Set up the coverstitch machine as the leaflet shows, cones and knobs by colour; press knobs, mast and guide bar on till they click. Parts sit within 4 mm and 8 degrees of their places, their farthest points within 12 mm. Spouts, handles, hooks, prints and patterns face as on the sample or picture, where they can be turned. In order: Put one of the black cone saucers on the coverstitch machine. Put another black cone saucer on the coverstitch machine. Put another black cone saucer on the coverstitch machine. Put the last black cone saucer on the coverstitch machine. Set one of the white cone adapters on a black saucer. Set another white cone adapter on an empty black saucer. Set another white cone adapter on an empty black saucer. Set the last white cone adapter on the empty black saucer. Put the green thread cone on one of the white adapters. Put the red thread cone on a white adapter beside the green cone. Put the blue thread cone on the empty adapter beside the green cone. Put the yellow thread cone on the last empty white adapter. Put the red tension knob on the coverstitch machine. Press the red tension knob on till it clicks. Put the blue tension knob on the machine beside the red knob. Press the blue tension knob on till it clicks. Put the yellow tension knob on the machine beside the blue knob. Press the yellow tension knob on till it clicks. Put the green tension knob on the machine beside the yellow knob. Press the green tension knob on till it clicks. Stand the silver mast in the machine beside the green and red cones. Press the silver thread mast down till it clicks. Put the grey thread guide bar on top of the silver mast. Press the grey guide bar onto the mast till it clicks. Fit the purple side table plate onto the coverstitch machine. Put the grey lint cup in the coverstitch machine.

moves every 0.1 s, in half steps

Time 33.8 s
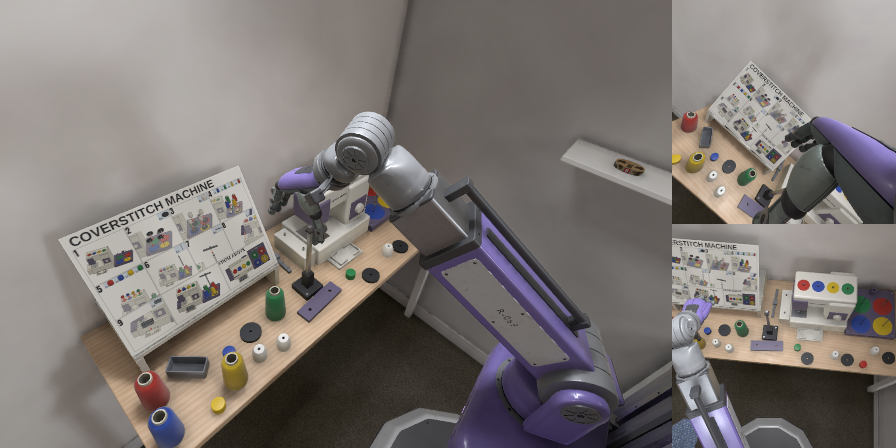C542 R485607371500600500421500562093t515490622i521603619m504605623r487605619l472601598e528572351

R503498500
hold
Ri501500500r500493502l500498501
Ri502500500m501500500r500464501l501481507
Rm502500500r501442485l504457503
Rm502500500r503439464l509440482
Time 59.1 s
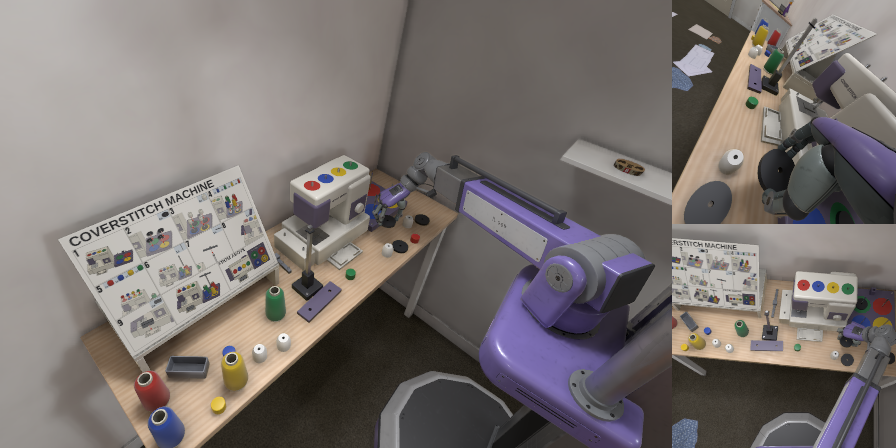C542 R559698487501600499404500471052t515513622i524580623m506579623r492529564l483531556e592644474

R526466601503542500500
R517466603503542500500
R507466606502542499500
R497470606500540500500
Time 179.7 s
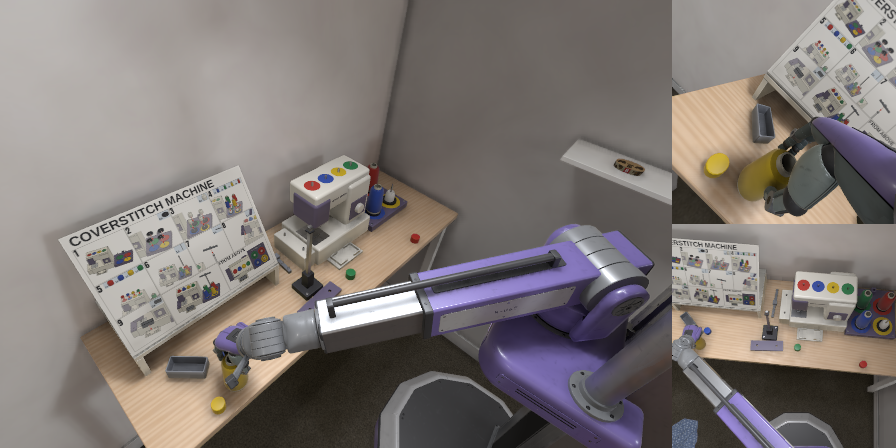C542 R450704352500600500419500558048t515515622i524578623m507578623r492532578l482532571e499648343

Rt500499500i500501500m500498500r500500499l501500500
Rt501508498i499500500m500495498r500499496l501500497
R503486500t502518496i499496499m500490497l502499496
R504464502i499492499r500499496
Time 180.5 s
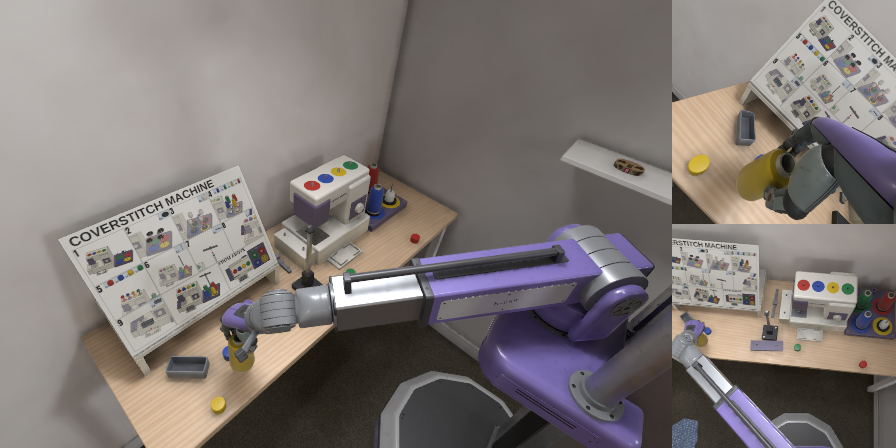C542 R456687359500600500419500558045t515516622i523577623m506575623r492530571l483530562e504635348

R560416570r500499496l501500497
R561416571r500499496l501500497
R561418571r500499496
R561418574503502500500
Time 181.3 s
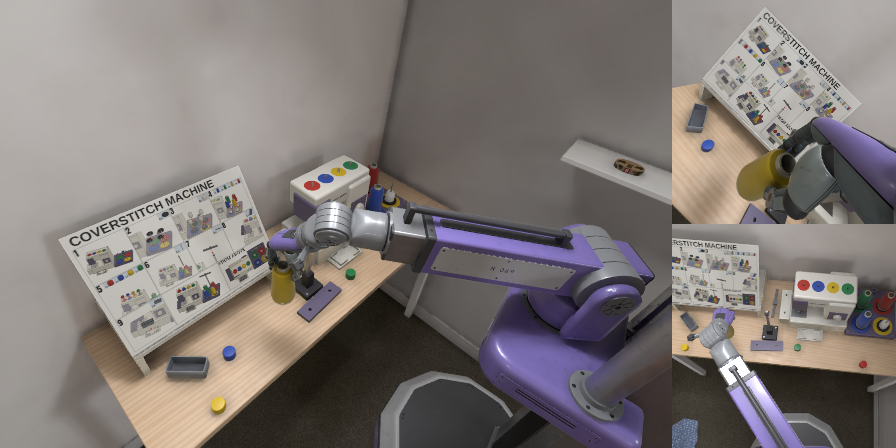C542 R479656388500600500419499559045t515516622i523577623m506575623r492528565l483531557e527610371

R559422581t500521495r499500497l500501500
R557424582
R557428585
R555430586
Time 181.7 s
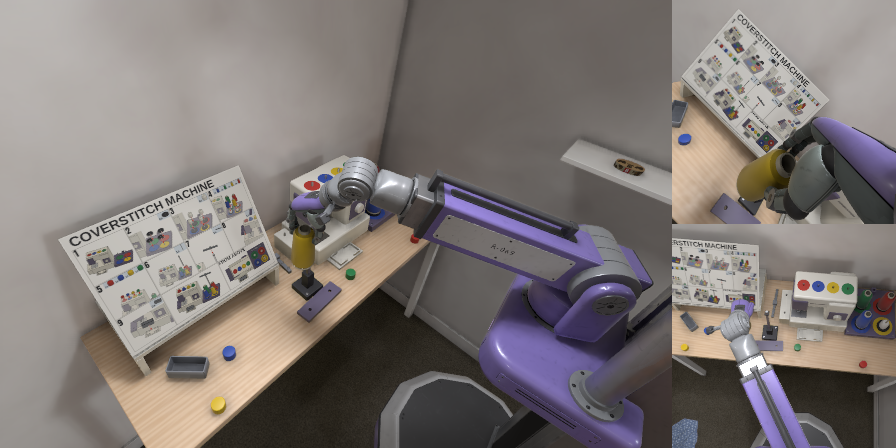C542 R489641404500600500419500559045t515516622i523577623m506576623r492529564l483531556e537598383

R554436592
R555444596499502498500
R557456602
R559468604
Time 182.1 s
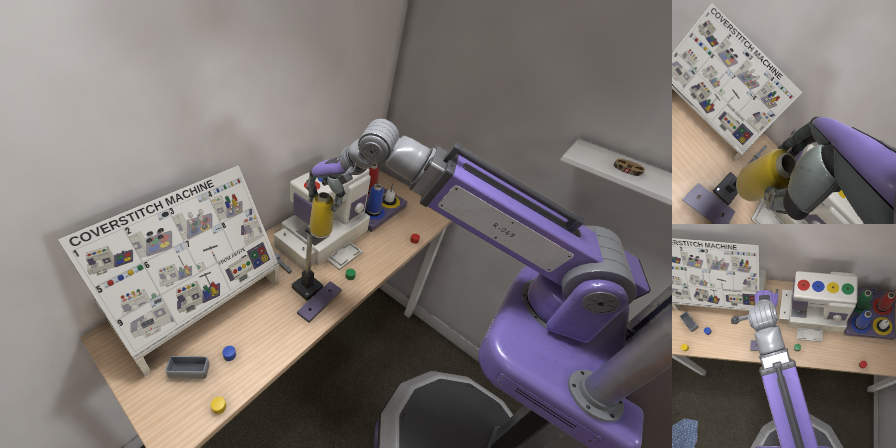C542 R500631423500600499419501559045t514516622i523577623m506576623r492529564l483531556e545589398

R561480607
R564490607
R566498606
R570502605
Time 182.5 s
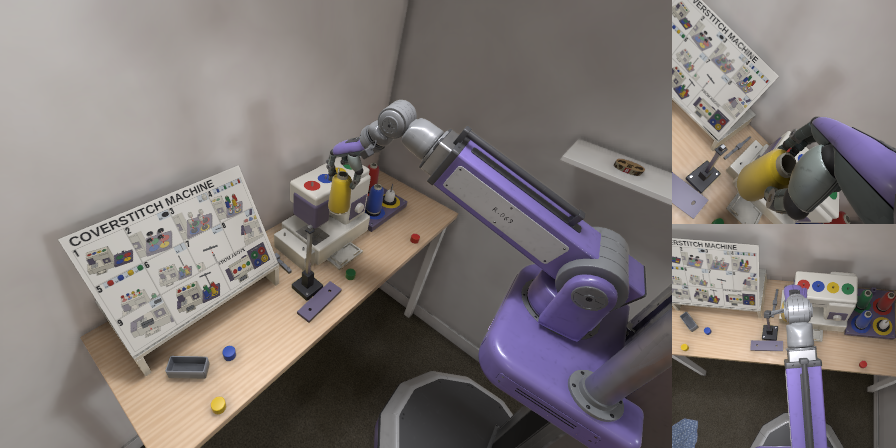C542 R512630443500600499419501559045t514516622i523577623m506576623r492529564l483531556e555587415

R573506600
R577508598
R580512595
R578514593
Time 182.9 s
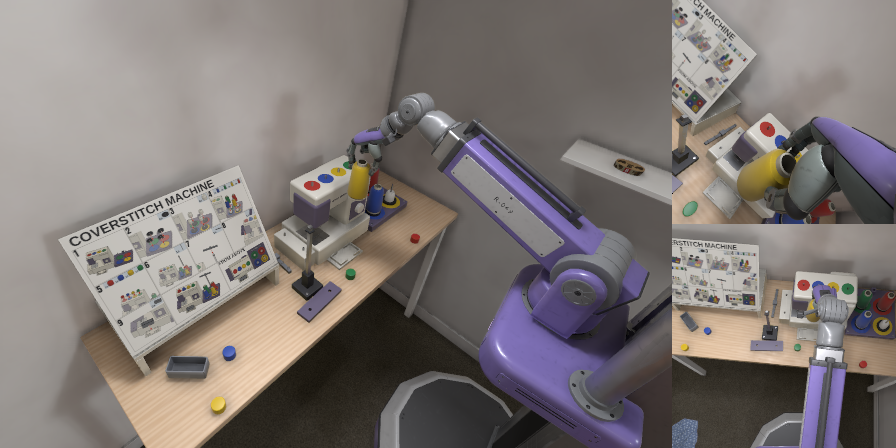C542 R527632463500600499419500559045t514516622i523577623m506576623r492529564l483531556e566589430

R580518592
R578522593
R577526592t502521495
R576530593
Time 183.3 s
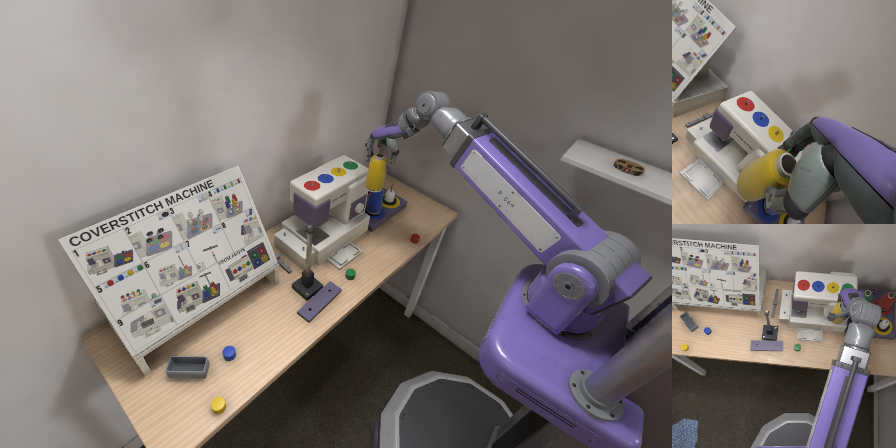C542 R541637481500600499419500559045t515516622i523577623m506576623r492529564l483531556e578592445

R573532593
R568536597
R562540599
R558544600
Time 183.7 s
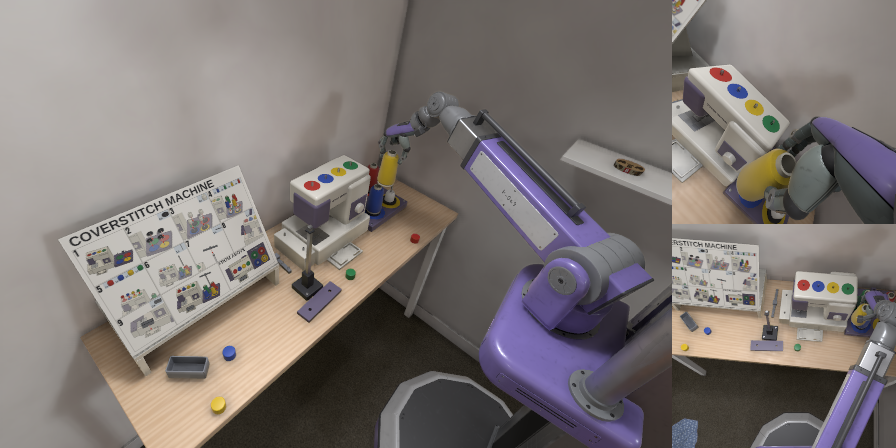C542 R554645500500600499419500559045t515516622i523577623m506575623r492529564l483531556e588598462

R552546599
R548548600
R545550602
R542550602503498500500
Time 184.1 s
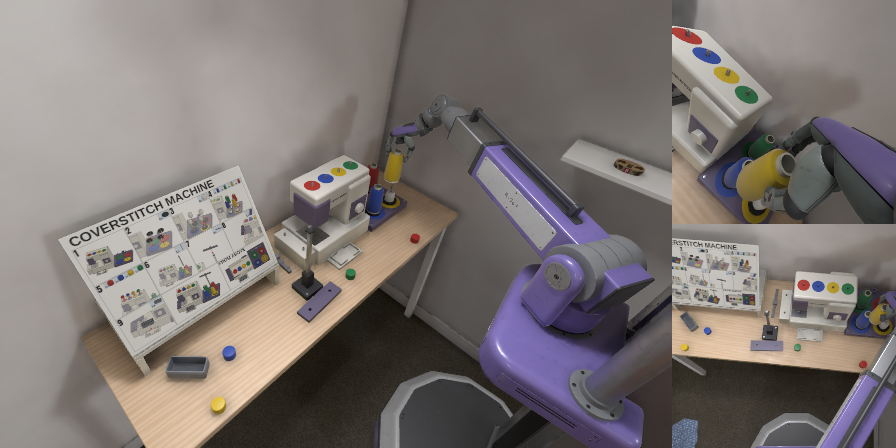C542 R563655520500600499419501559045t515516622i523577623m506575623r492529564l483531556e595606480

R541554600
R538558594
R531560578
R520558551
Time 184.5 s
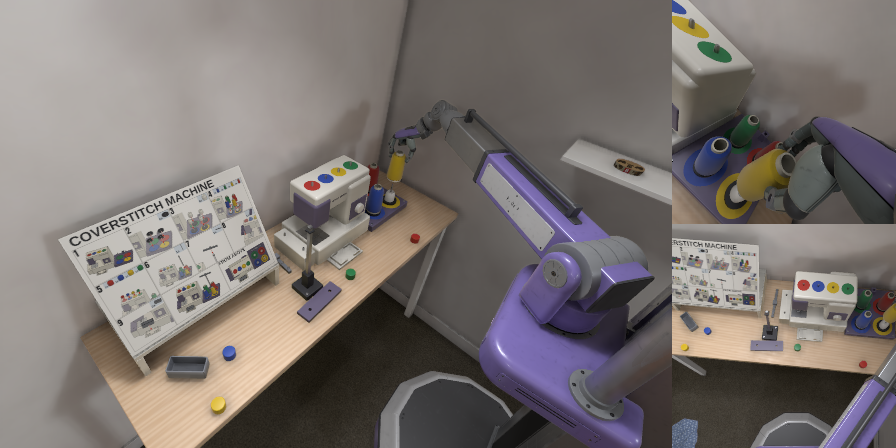C542 R570666537500600500419500558045t515516622i523577623m506575623r492529564l483531556e600615498

R509544524
R503520508
hold
hold
hold
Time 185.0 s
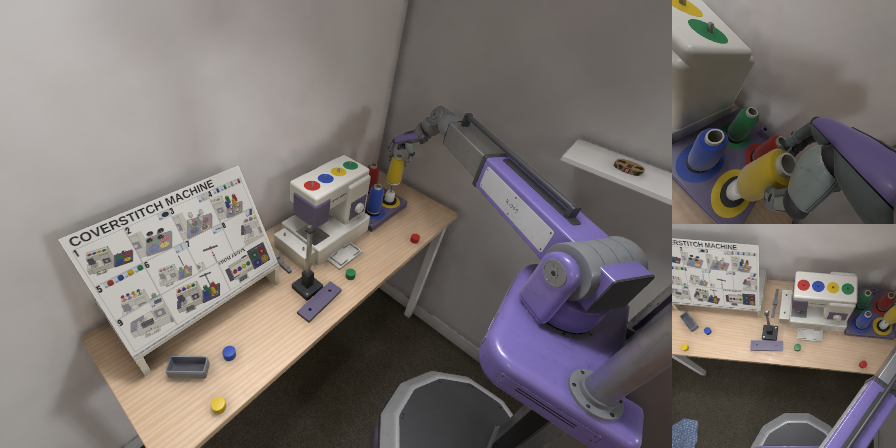C542 R570671539500600500419500559045t515516622i523577623m506575623r492529564l483531556e601621501

hold
R500498497
R501498494
hold
R499496496
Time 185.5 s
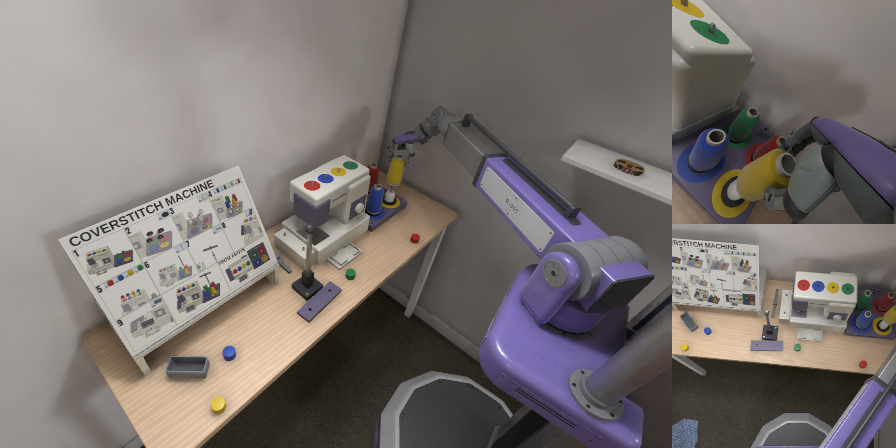C542 R570671539500600500419500559045t515516622i523577623m506575623r492529564l483531556e601621501

hold
hold
hold
R501516502499500496500
R501534502499500493500
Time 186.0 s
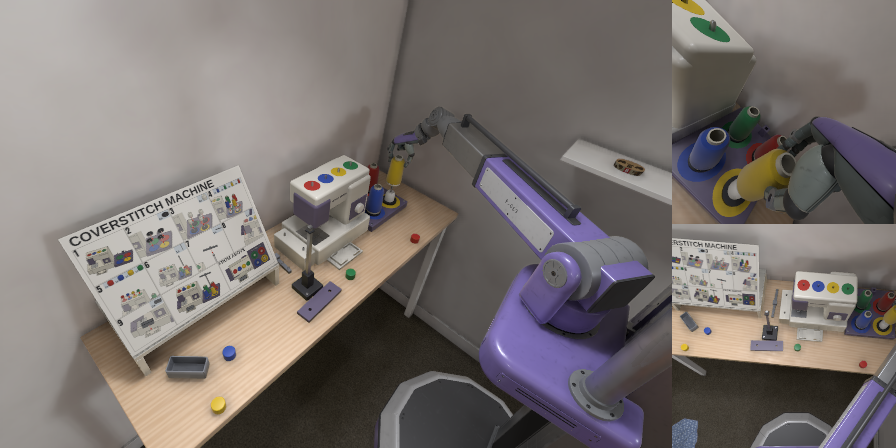C542 R570673539502600500419501559045t515516622i523577623m506575623r492529564l483531556e600621501

R501556502
R500566500
R502570499
R500564497
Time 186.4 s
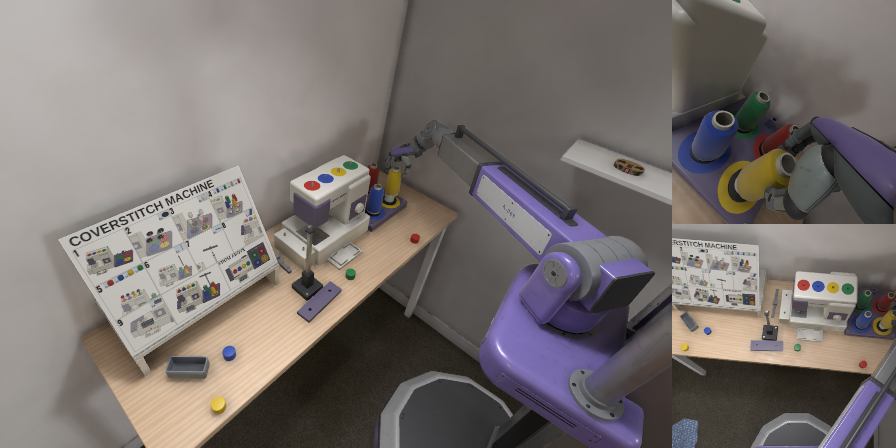C542 R570686539503600500419503559045t515516622i523577623m506575623r492529564l483531556e599631502

R500552497
R500542497t502516497i500493499m500491498r500500499
R502524499t501506499i500498500m500497499
R502512499t500499500i500501500m500501500r499500500l500500499
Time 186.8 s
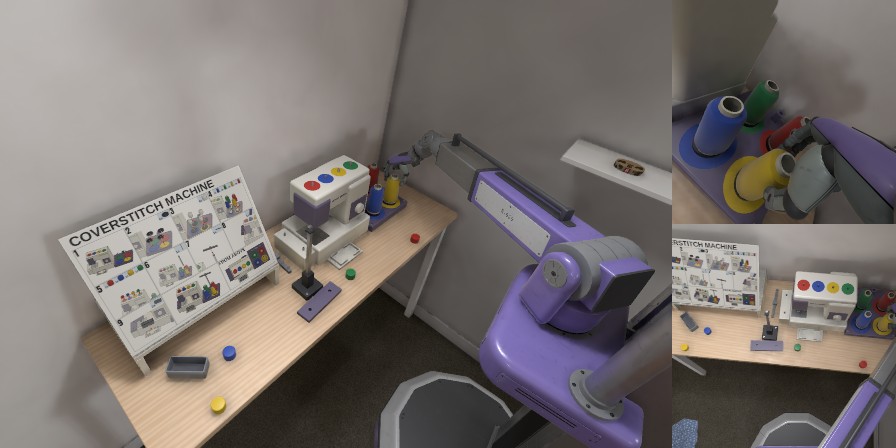C542 R570693539503600500419502559047t515515622i524577623m506576623r492529564l483531556e599639502

Rr499500500l500500499
R500500500t499499500i500501500m500501500r500500499l500500501
Rm500501500r501500500l500500501
Rt500497500i500503500m500504500r500500501
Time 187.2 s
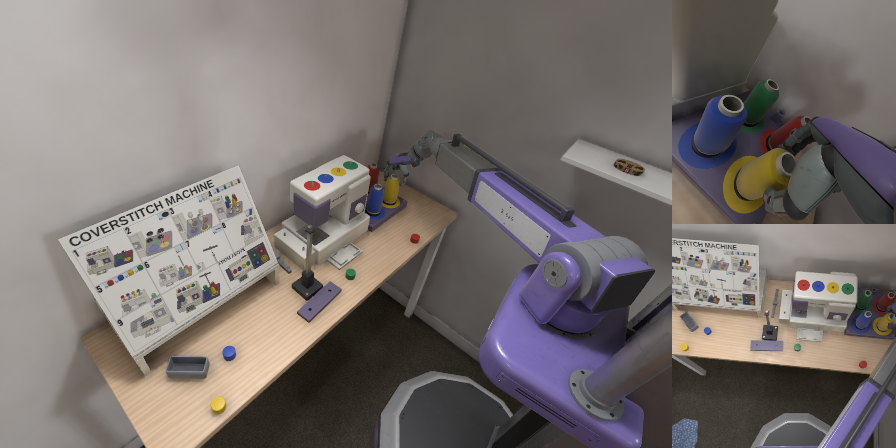C542 R570694539503600500419502559050t515514622i524579623m506578623r492529564l482531556e599639502

Rt500494500i500507500m500508500r500500503l501499504
Rt500494500m500508500r500501506l501500508
Rt500497500m500505500l500500506
Rr499502509l500501508
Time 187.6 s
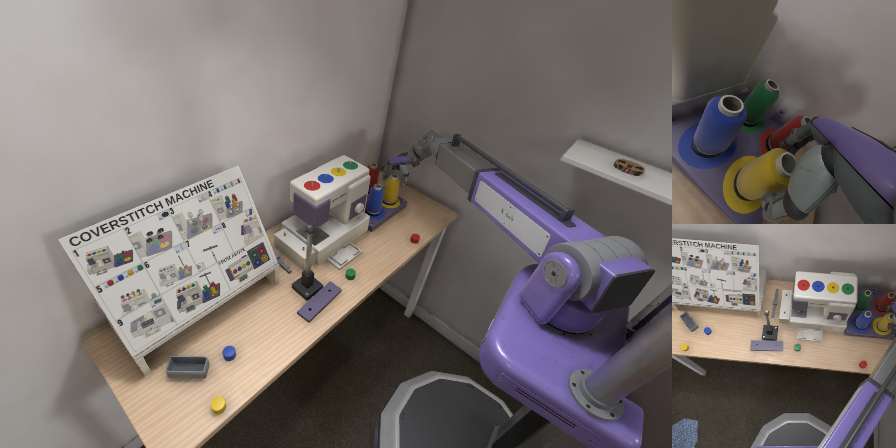C542 R570694539503600500419502559063t515508622i524585623m506586623r492529571l482531563e599639502

R502484499t500501500l500501505
R500468497r499502506l500502504
R500454497l500501502
R500452497t500502500m500499500l500501504
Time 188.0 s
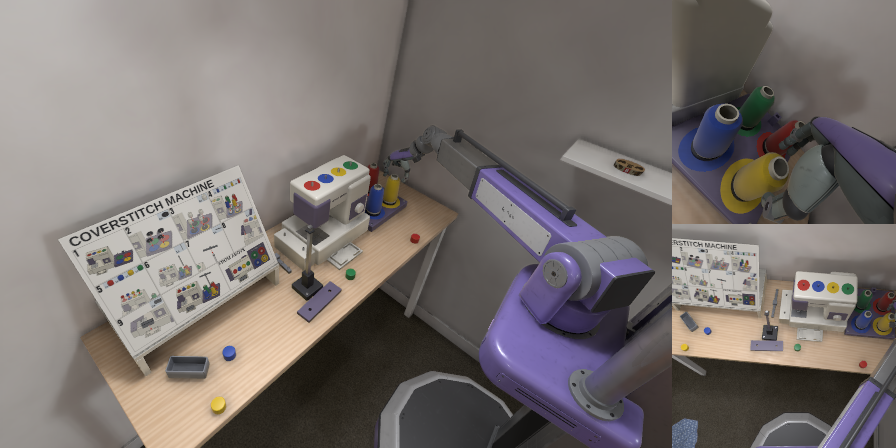C542 R570688539503600500419502559062t515509622i524586623m506586623r491531578l482532568e599635501

R504452489500498500500t500505500i500496500m500495500
R507458477t500505500
R516472449500496503500t500504500i500496500m500495500
R524488423500494503500i500496500m500495500
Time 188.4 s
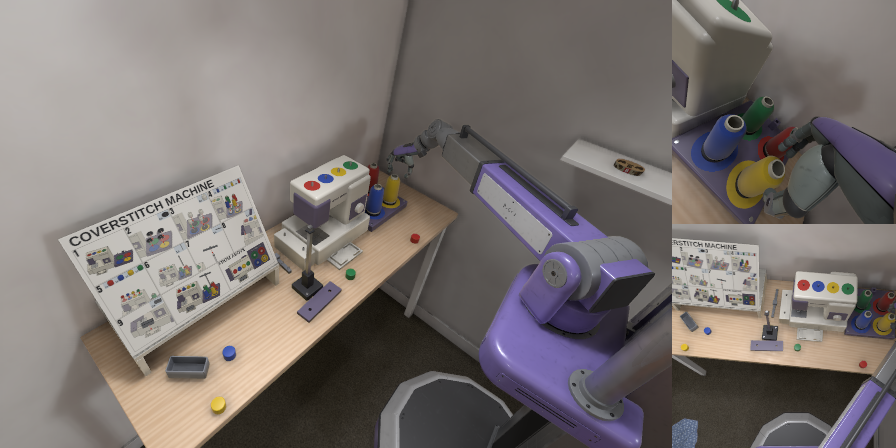C542 R572681533502600500418502557052t515514622i524581623m506580623r491532579l482532570e601629497

R531512404500492503500t500502500
R538534396500492500500t500502500i500496500
R541552399498492501500t500503500
R540564402498492501500t500500499i500499500m500499500
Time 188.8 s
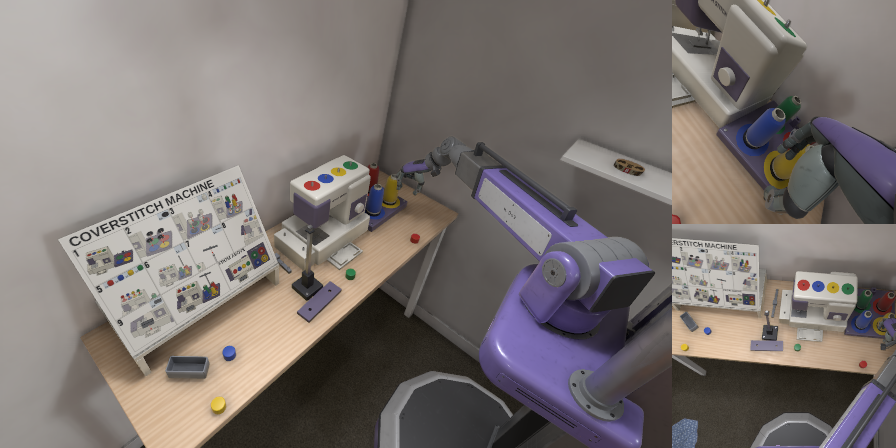C542 R579688513501600501415501553046t515516622i524577623m506577623r491532579l482532570e608633479

R541572407498492501500t500507499i500497500m500496499r501499498l501500499
R541576409498492501500t500501500i500499500m500500499r500499499l500500501
R539580416498494501500t500501500i500498500m500499500l500500501
R535582422498494501500i500501500m500502501
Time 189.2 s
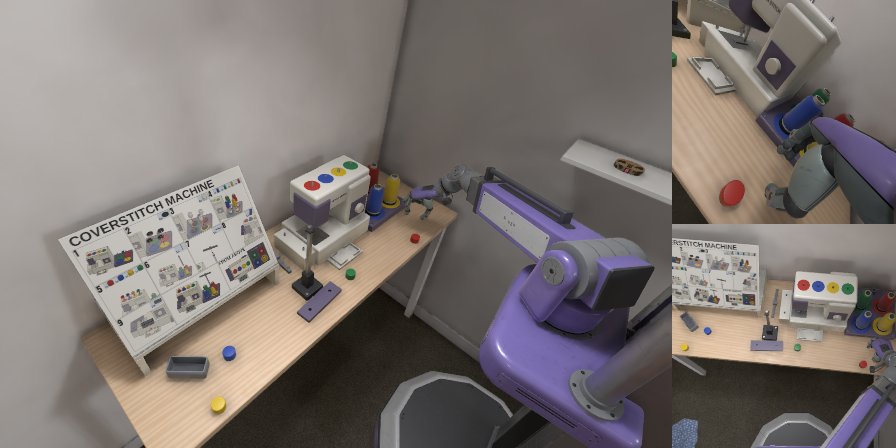C542 R587704496500600500413500549042t515519622i524576623m506576623r491531578l482532570e616645464

R529576439t500499500
R518564461499496498500
R508540481m500501500
R502518493
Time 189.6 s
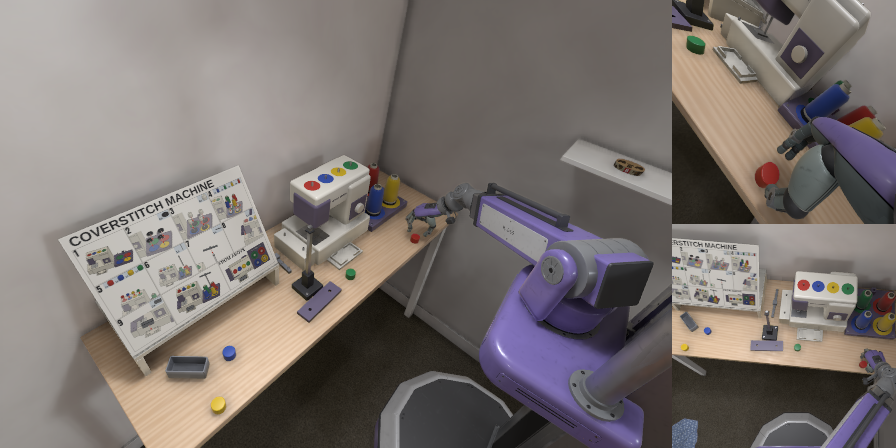C542 R590715489500600500412500547044t515518622i524577623m506577623r491531579l482532570e620655456

hold
hold
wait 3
R500500503
hold
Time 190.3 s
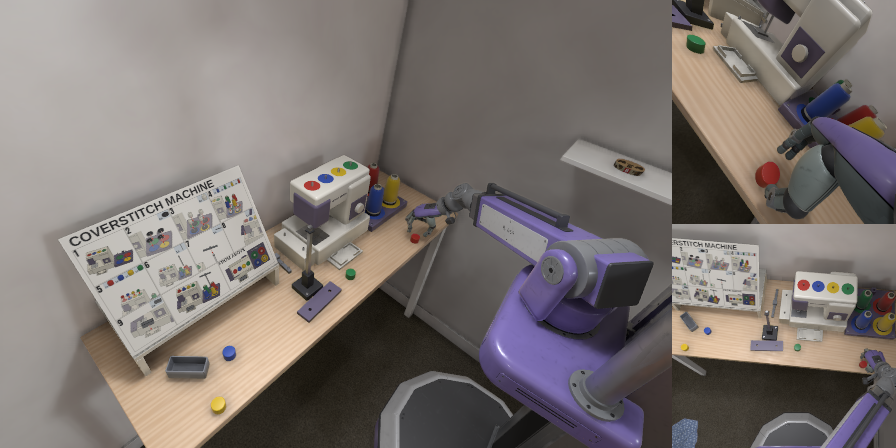C542 R590715489500600500412500547044t515518622i524577623m506577623r491531579l482532570e620656457

hold
hold
R502514499
R500530497500500503500
R500538497
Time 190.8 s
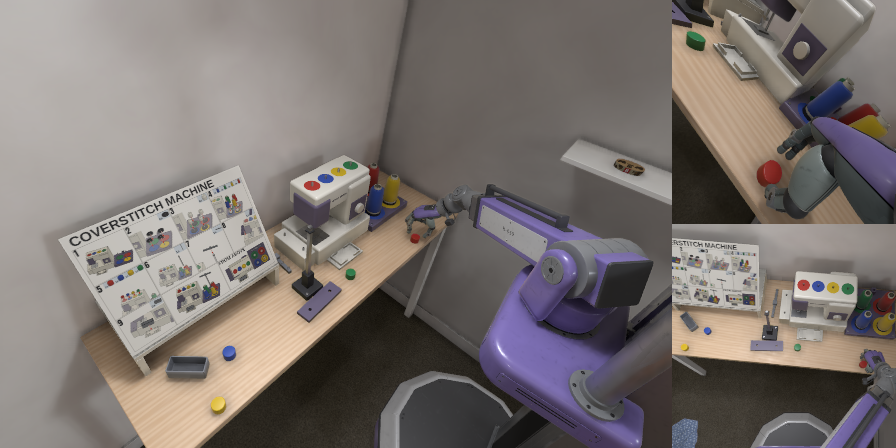C542 R590718489500600500412500547044t515518622i524577623m506577623r491531579l482532570e620658457

R500532500t500502500i500497500m500497500
R500520500t500505500i500494500m500494500
R500512500t500508500i500491500m500491500
Rt500510500i500489500m500490500
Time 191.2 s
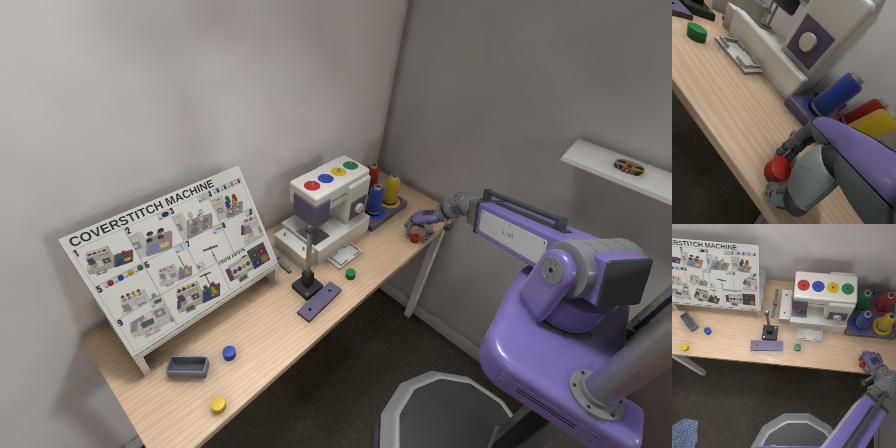C542 R590723489499600500412499547034t515522622i524571623m506572623r491531579l482532570e620662457

Rt500510500i500493500m500489500
Rt500499500i500497500m500499500
Rt501504498i499496499m500498498r500500498l501500500
Rt501510497i499494499m500496497r501499496l501499497
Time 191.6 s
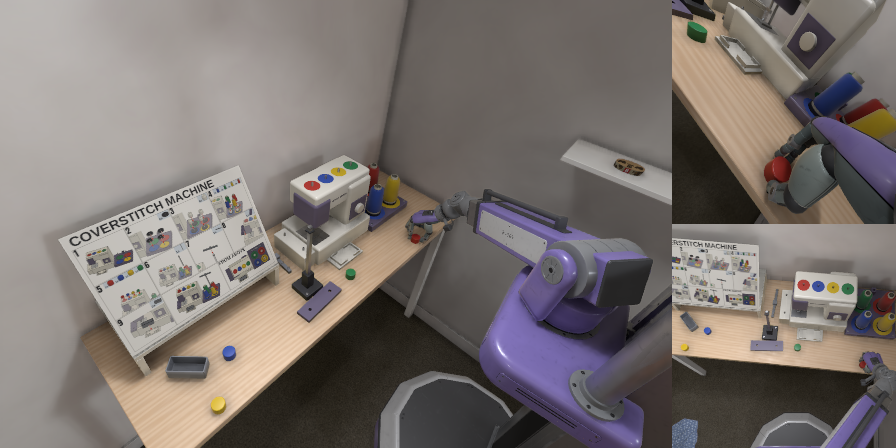C542 R590723489499600500412499547029t515523622i524567623m506568624r491531578l482532570e620662457

R500486500t502514496i499494498m500494497l502499496
R500464500m500495498r500499496l502499496
R487438500t501513497i499493499m500494499r500499496l502499496
R468416502i499492499r500499496l501499496
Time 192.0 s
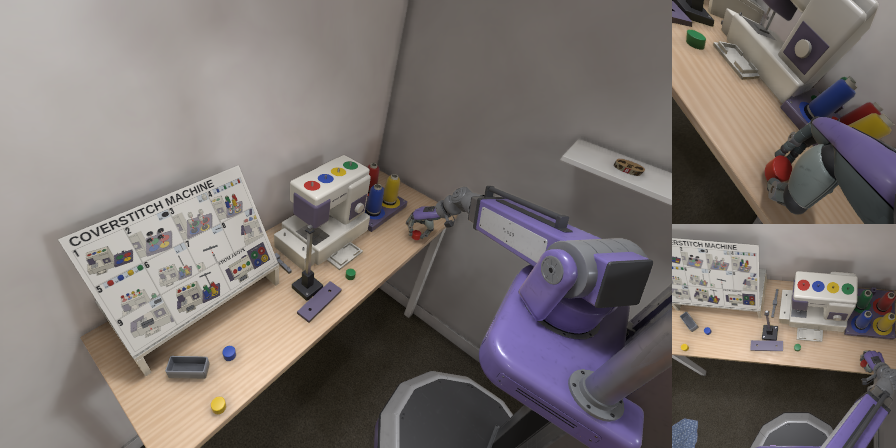C542 R590717489499600500412500547026t515526621i524567623m506567623r492530574l484531565e619657457

R450404501m500493498r500499496l501499496
R437400501r500499496l501500497
R428402498500498500500r500499496l500500497
R424406496
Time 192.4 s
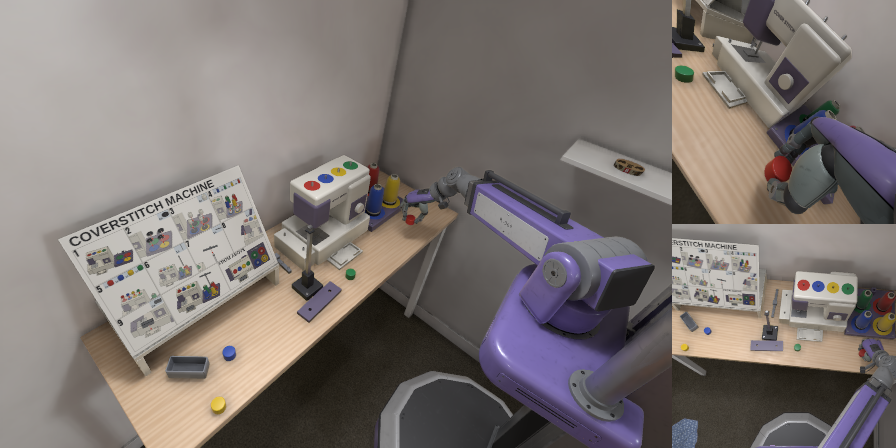C542 R578698490500600500411500546026t515525622i524566623m507567623r492529570l484530560e610642456

R420408492r500499496l500500498
R419410487
R418414483r500500496l500501499
R416416480
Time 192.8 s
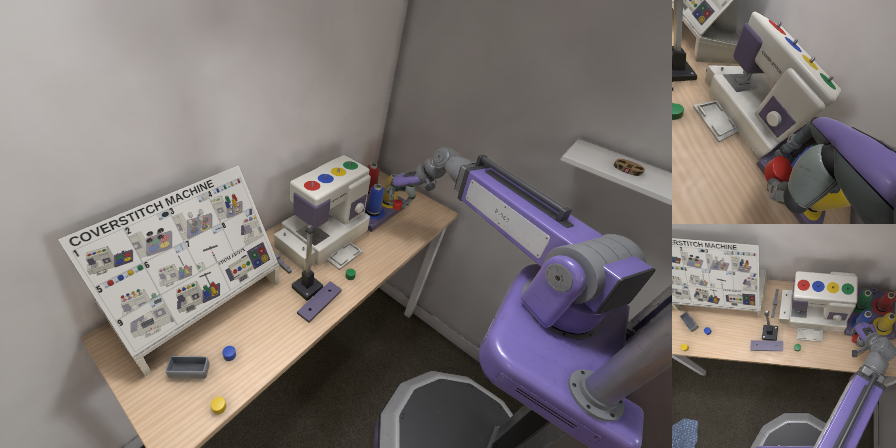C542 R562680487500600500411500546026t515525622i524566623m507567623r492528567l484530558e598628455

R415416475
R415418475
R412422475r500500497
R407426476
